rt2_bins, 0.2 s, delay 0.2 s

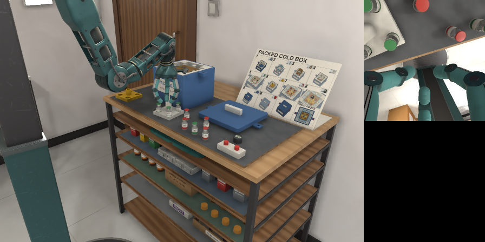R 442 102 986, -14 -16 -98, -58 -79 21, 32, tips 0 -25 152, 21 12 152, -21 12 153. Base. Camera -141 -880 1438, 50 75 -44, 83 -56 0

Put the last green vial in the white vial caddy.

0 140 94 123 121 145 135 199 128 128 128 128 128 128 128 128 128 128 128 128
